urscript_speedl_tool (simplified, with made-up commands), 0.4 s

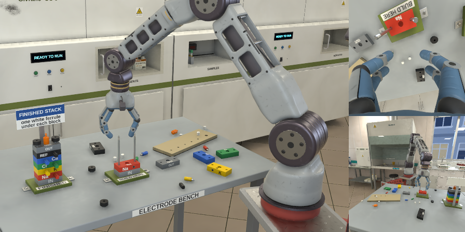R -163 564 1485, -1 100 9, -97 1 -24, 51, tips 18 -34 147, 18 33 146, -18 47 147, -18 -47 147. Base. Camera 699, 1 32 95, 100 -3 0

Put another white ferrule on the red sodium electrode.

speedl(in_tool([-0.077, 0.028, 0.184, 0.02, 0.19, 0.36]), a=5)
rq_move(206)
set_thumb([0.000, 0.020, -0.004])
set_index([0.000, -0.020, -0.005])
set_middle([0.000, -0.027, -0.002])
set_ring([0.000, 0.027, -0.002])
set_base([0.000, 0.000, 0.000])
